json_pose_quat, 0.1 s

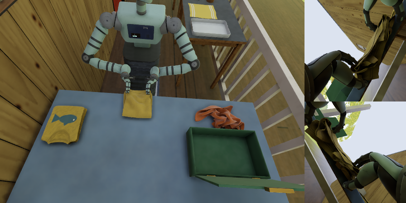R 507 -67 812, 86 1 -51, 48 31 82, 53, tips 13 6 105, 17 72 106, 3 71 105. L 506 92 811, 86 1 -51, -49 31 -82, 53, tips 13 -5 105, 18 -71 105, 4 -70 105. Base. Camera 1130 99 1697, -53 2 -85, -5 100 5
{"right": {"position": [0.507, -0.067, 0.812], "rotation": [0.400, 0.509, 0.703, 0.295], "gripper": 0.053, "thumb": [0.013, 0.006, 0.105], "index": [0.017, 0.072, 0.106], "middle": [0.003, 0.071, 0.105]}, "left": {"position": [0.506, 0.092, 0.811], "rotation": [0.404, -0.514, 0.700, -0.287], "gripper": 0.053, "thumb": [0.013, -0.005, 0.105], "index": [0.018, -0.071, 0.105], "middle": [0.004, -0.070, 0.105]}, "base": [0.000, 0.000, 0.000]}

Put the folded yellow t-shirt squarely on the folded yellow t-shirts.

{"right": {"rotation": [0.396, 0.510, 0.705, 0.292], "gripper": 0.044, "thumb": [0.013, 0.011, 0.105], "index": [0.017, 0.067, 0.106], "middle": [0.003, 0.066, 0.105]}, "left": {"position": [0.506, 0.091, 0.812], "rotation": [0.402, -0.515, 0.701, -0.287], "gripper": 0.043, "thumb": [0.013, -0.013, 0.105], "index": [0.018, -0.066, 0.105], "middle": [0.004, -0.065, 0.105]}}
